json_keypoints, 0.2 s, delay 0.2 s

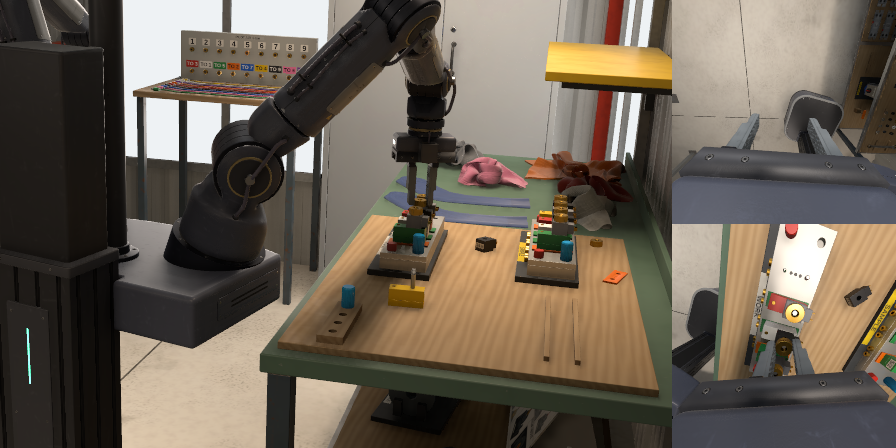R 427 -359 131, 1 1 -100, 57 -82 0, 24. L 336 359 168, 0 1 -100, 18 -98 -1, 70. Base. Camera -1213 -973 562, 87 42 -27, 44 -90 4
{"right": {"points": [425.9, -360.2, 250.6, 414.5, -341.5, 130.6, 439.5, -377.3, 130.6]}, "left": {"points": [336.1, 358.3, 288.2, 344.0, 315.2, 167.8, 327.9, 403.6, 168.6]}, "base": [0.0, 0.0, 0.000]}

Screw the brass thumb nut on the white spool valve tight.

{"right": {"points": [427.0, -360.2, 250.9, 432.7, -342.9, 130.9, 420.8, -376.6, 130.8]}, "left": {"points": [336.1, 358.1, 288.2, 344.0, 315.1, 167.8, 327.9, 403.4, 168.7]}, "base": [-0.1, 0.0, 0.000]}
